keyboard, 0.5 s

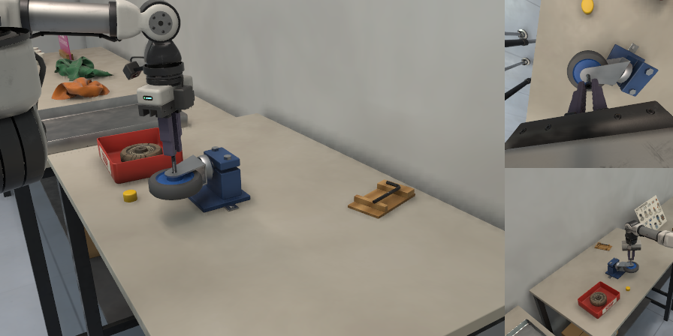R -158 331 899, 1 100 0, 40 0 92, 12. Base. Camera 473, -1 39 92, 100 4 0

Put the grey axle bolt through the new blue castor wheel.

> d1 f29 x12
